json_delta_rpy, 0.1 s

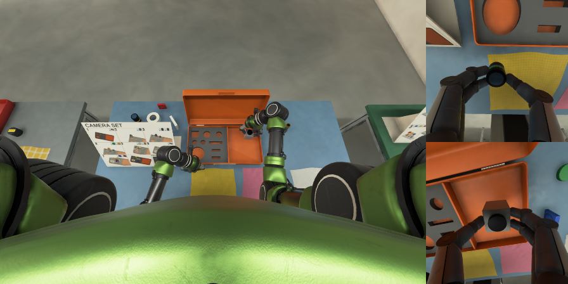R 463 -204 117, 0 -1 -100, -10 -99 1, 38, tips 0 -28 145, 12 28 146, -12 28 147. L 263 100 113, 0 0 -100, -7 -100 0, 26, tips 0 22 145, 12 -21 146, -12 -20 146. Base. Head 0 69. Camera 88 0 939, 36 0 -93, 0 -100 0

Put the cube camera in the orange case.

{"right": {"position": {"x": -1.0, "y": 22.4, "z": 0.0}, "rotation": {"roll": 0.0, "pitch": 0.1, "yaw": 0.9}, "grip": 0.19}, "left": {"grip": 0.09}}
